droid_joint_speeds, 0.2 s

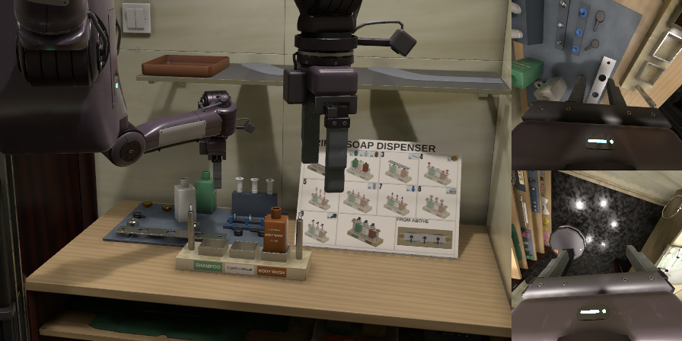R joints 0 135 -5 104 -71 42 109, 390 -470 493, 0 0 -100, 0 -100 0, 110. L joints 7 22 28 81 67 -107 78, 364 563 165, 1 0 -100, -9 -100 0, 39. Torso joints 883. Base. Camera 195 -1261 721, 14 95 -28, 99 -15 1

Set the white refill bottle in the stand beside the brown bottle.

[0.00, 0.00, 0.00, 0.00, 0.00, 0.00, 0.00, 0.00, 0.15, 0.13, 0.38, -0.38, 0.09, 0.12, 0.15, 0.65, 0.001, 0.000, 0.000, 0.00]
